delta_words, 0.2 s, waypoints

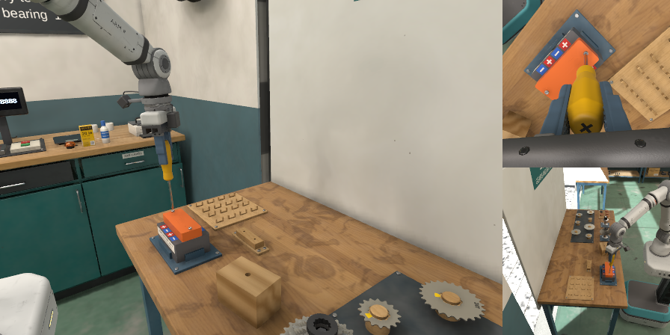R -223 213 755, 3 100 1, 11 -1 99, 27. Camera 446, -1 31 95, 100 3 0

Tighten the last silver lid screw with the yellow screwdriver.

R down 6 ccw 3 close 27
